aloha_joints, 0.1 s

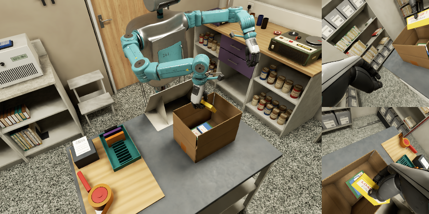R joints 91 25 -70 64 75 -107 123, 579 -183 296, 0 55 -83, 5 -83 -55, 12, tips 15 33 124, 21 60 125, 4 61 125. L joints 98 52 -83 99 77 -62 27, 558 212 332, 8 -4 -100, -91 40 -9, 6, tips 15 -36 124, 21 -57 125, 4 -57 125. Torso joints 406. Base. Camera 1036 -762 972, -59 42 -69, 63 77 -7
[1.712, 0.903, -1.448, 1.734, 1.336, -1.080, 0.479, 0.06, 0.015, -0.036, 0.124, 0.021, -0.057, 0.125, 0.004, -0.057, 0.125, 1.592, 0.436, -1.225, 1.114, 1.317, -1.860, 2.155, 0.12, 0.015, 0.033, 0.124, 0.021, 0.060, 0.125, 0.004, 0.061, 0.125, 0.406, 0.000, 0.000, 0.000]

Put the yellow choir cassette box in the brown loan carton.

[1.712, 0.903, -1.448, 1.734, 1.337, -1.079, 0.479, 0.06, 0.015, -0.036, 0.125, 0.021, -0.057, 0.125, 0.004, -0.057, 0.126, 1.527, 0.361, -1.218, 1.099, 1.284, -1.811, 2.394, 0.00, 0.017, 0.048, 0.119, 0.020, 0.050, 0.122, 0.004, 0.055, 0.123, 0.406, 0.000, 0.000, 0.000]
